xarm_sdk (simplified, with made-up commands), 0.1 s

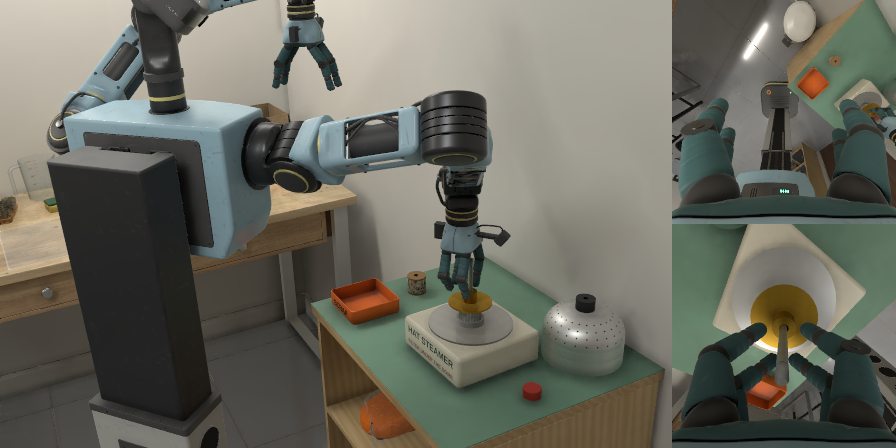R 293 -445 153, 1 0 -100, -99 10 -1, 34, tips 19 -25 131, 19 25 131, -19 13 128, -19 -13 128. L 473 -47 495, 0 0 -100, 0 -100 0, 112, tips 19 66 131, 19 -66 131, -19 -66 131, -19 66 131. Base. Camera -893 -774 813, 82 41 -39, 42 -91 -6
right.set_servo_cartesian([293.1, -445.1, 153.2, -179.6, 0.0, -95.7])
right.set_gripper_position(257)
right.move_thumb(19.0, -25.4, 131.2)
right.move_index(18.6, 24.6, 131.5)
right.move_middle(-18.6, 13.0, 127.7)
right.move_ring(-18.6, -13.2, 127.6)
left.set_servo_cartesian([473.1, -46.8, 495.1, -179.9, 0.2, 0.0])
left.set_gripper_position(850)
left.move_thumb(18.6, 66.1, 131.0)
left.move_index(18.6, -66.1, 131.0)
left.move_middle(-18.6, -66.1, 131.0)
left.move_ring(-18.6, 66.1, 131.0)
base.move(0.0, 0.0, 0.0)

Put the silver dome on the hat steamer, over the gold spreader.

right.set_servo_cartesian([292.9, -444.3, 201.4, -179.7, 0.0, -95.7])
right.set_gripper_position(409)
right.move_thumb(19.0, -34.4, 131.2)
right.move_index(18.6, 34.9, 131.3)
right.move_middle(-18.6, 33.0, 130.7)
right.move_ring(-18.6, -32.2, 130.6)
left.set_servo_cartesian([472.9, -46.4, 495.2, -180.0, 0.1, 0.0])
base.move(0.1, 0.2, 0.0)
